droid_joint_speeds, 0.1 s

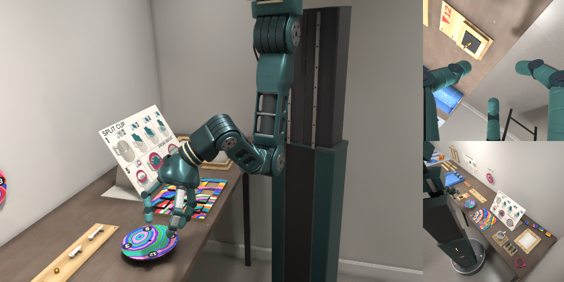R joints -9 5 126 -42 -89 -118, 492 -23 182, 42 -3 -91, -43 87 -22, 69, tips 0 -43 152, 37 21 152, -37 21 152. Torso joints 772. Base. Camera 888 521 602, -68 -66 -33, -68 73 -6

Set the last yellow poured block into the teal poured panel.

[-0.01, -0.05, 0.10, 0.00, -0.02, -0.02, 0.53, 0.000, 0.000, 0.000, 0.000, 0.000, 0.000, 0.000, 0.000, 0.000, 0.000, -0.105, 0.001, -0.19]
